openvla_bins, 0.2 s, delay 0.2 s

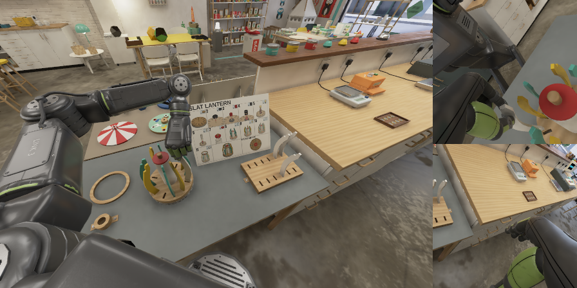R 422 52 244, 1 69 72, 53 -61 59, 96, tips 15 -12 123, 21 106 124, 4 106 125, -13 107 122, -28 104 102. L -127 43 496, 3 73 68, 6 -68 73, 0, tips 14 -37 124, 16 -53 125, 7 -45 63, -10 -42 56, -22 -41 51. Base. Head 17 46. Camera 1408, 0 -70 -72

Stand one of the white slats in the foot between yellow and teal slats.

128 128 128 128 128 128 255 128 128 128 128 128 128 128 128 128 128 128 128 128 128 128 127 129 128 128 128 128 0 128 128 128 128 128 128 128 128 128 128 127 128 128 128 128 128 128 128 128 128
